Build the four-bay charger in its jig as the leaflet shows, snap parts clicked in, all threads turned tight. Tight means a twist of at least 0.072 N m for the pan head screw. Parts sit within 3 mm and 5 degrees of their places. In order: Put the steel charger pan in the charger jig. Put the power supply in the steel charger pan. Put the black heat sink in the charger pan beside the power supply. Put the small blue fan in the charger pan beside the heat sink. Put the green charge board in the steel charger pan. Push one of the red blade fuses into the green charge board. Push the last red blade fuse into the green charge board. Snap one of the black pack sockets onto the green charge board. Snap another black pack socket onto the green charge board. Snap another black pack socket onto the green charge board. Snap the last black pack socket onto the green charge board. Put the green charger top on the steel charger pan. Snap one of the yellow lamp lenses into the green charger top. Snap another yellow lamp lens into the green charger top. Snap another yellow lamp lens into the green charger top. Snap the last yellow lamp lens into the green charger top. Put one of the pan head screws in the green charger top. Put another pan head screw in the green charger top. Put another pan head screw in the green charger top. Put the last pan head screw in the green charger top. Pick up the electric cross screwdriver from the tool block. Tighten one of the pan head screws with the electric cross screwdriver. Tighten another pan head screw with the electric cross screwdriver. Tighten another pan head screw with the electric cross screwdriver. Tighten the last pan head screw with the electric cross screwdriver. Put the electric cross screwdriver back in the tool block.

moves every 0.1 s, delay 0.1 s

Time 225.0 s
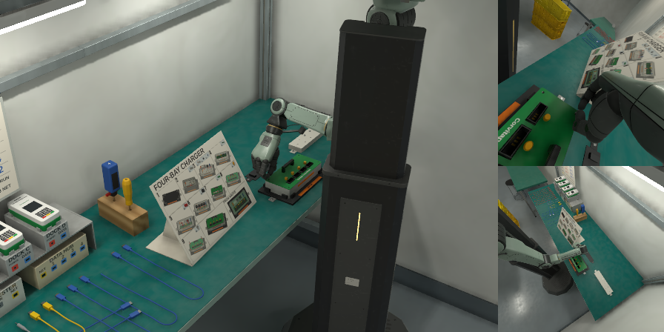C532 R523843774500600500444500417000t523543630i526564631m508554576r486552567e599773744

R500503500
R500506500500501501500
R500506500
R500506500500500500500
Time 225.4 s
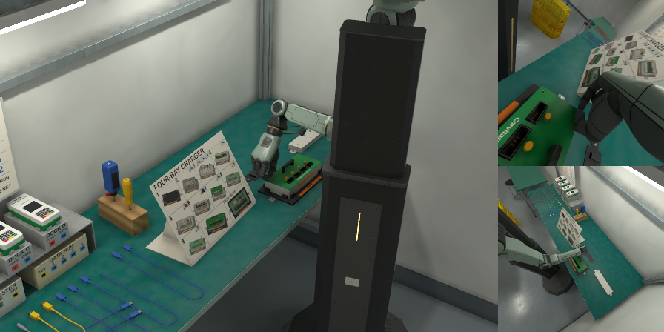C532 R523844774499600500443500418000t523543630i526564631m508554576r486552567e599773744

hold
hold
hold
R499502498
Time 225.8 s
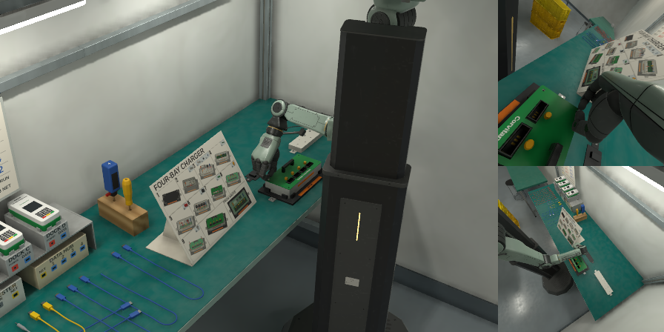C532 R523845774499600500443500418000t524542630i526563630m508554576r486552567e598773745

R499500498t500510495i500494498
hold
R500501498
R502501498
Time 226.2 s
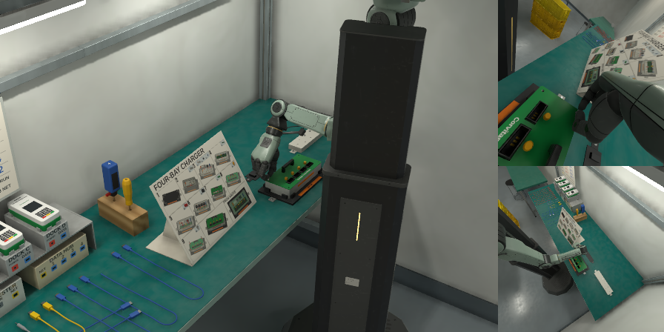C532 R523844773499600500443500418000t523542629i525563631m508554576r486552567e599773744

hold
R502502501
R501502502
R500501502
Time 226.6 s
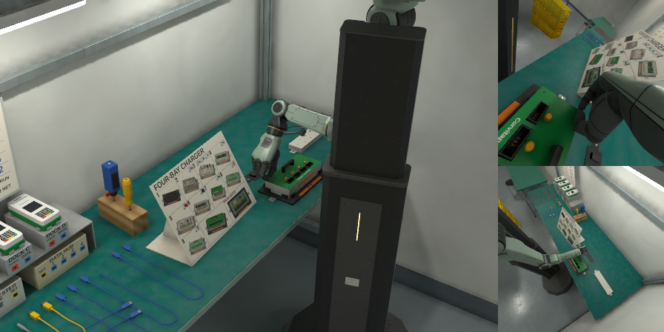C532 R523845774499600500443500418000t523542629i525563631m508554576r486552567e599773744

R499500502
R499500501
R498500500
R499500499
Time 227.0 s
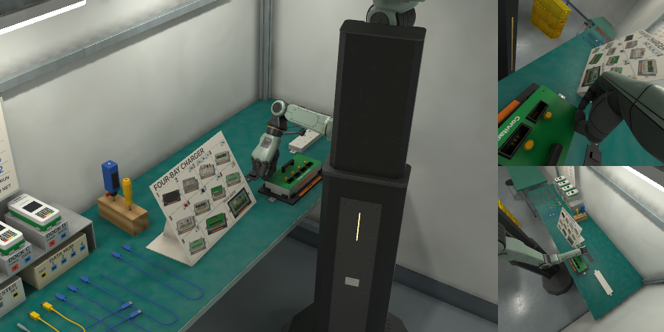C532 R523845774499600500443500418000t523543629i525563631m508554576r486552567e598773745

R501501499
hold
R501502500
hold
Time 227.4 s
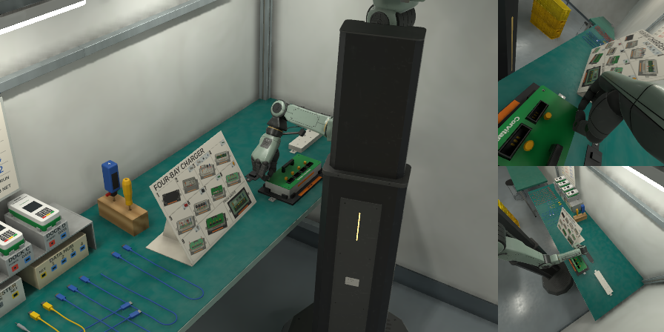C532 R523845774499600500443500418000t523543629i525564632m508554576r486552567e599773744

R500502500
hold
hold
hold
Rt501504498i501496498
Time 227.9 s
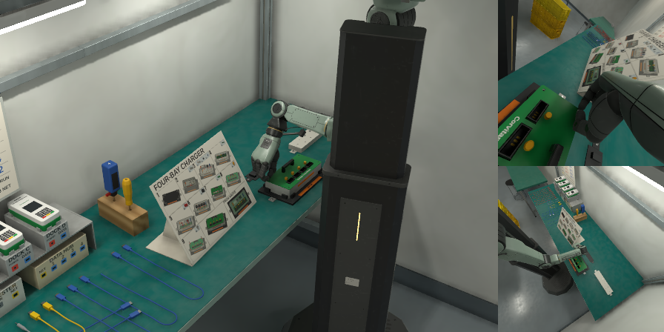C532 R523845774499600500443500418000t522542629i525564632m508554576r486552567e598773745

R500500500t500501500i500499500
Rt500499500i500501500
hold
Rt500498500i500502500
R501498500t500497500i499504500m500500502r500499502
R502491502500501500500t500495499i499508499m500498508r500497507
R503484507500504500500t500492501i499510499m500498509r500497509
R510485524500511500500t500492500i499510499m500499504r500497508
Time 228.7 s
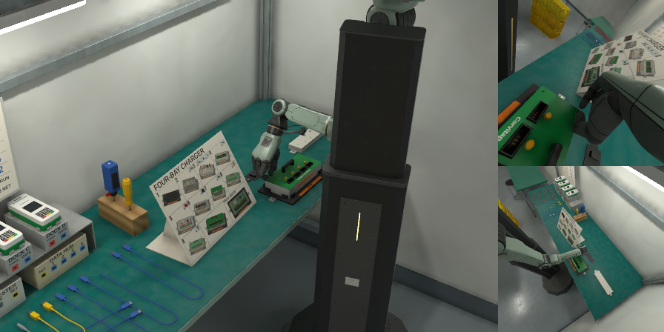C532 R524842775499600500441500419006t522537629i524572631m508553583r487549573e600773744

R518491541500518500500t500495500m500499504r500499506
R523496553500524500500t500499499m500500505
R526499560500527500500t500502500
R527500562500528499500t500502500r500500501
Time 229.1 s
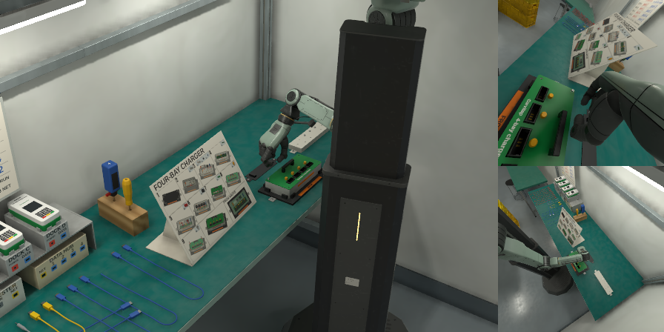C532 R533839797499600500417499444013t522533629i523578631m508552588r486548579e602773747

R526500562500528499500
R526500563501528499500m500500501
R527500563501528499500
R527500562501528500500
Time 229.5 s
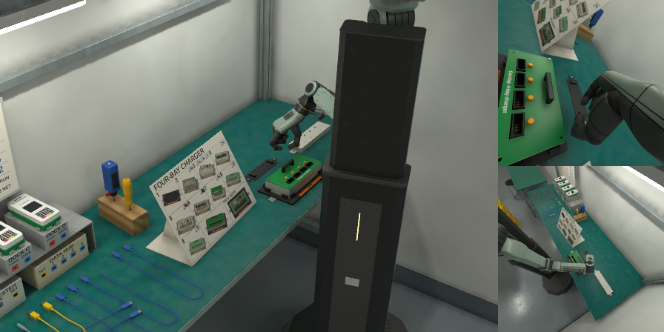C532 R544839824499600499401499483011t522535629i523578631m508552589r486548579e604772755

R527500563502528500500
R527500563502528499500
R527500562501529499500
R526503562501529499500
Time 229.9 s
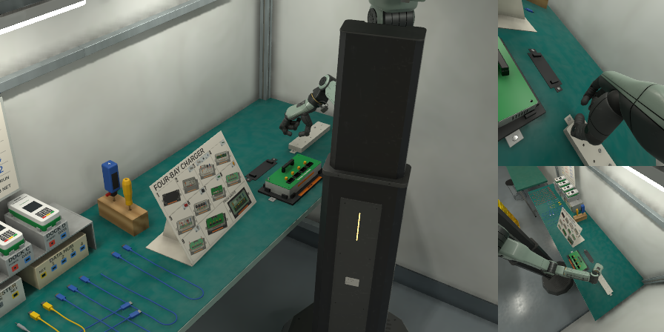C532 R556839852499600499403499526011t522535629i523578631m508552590r486548579e605769767

R526508559501527499500
R520518546502520500500
R513527531502514500500
R507526516501508499500
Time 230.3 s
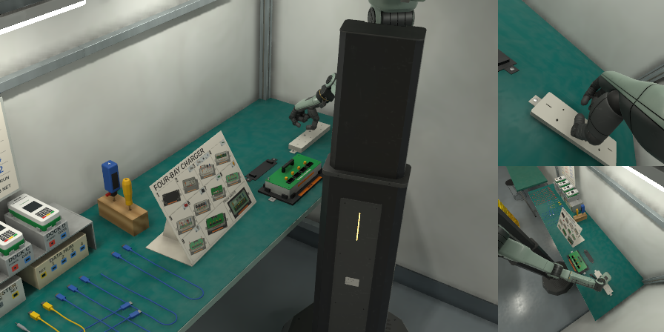C532 R565847872499600499416499555011t522535629i523578631m508552590r486548579e605763780

R502518506
R500510500502501499500
hold
hold
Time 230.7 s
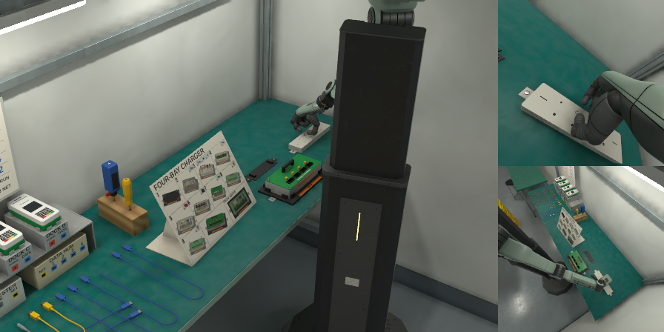C532 R565852874500600500418500557011t522535629i523578631m508552590r486548579e605761782

hold
hold
hold
hold
R500505501t500502500i500497500
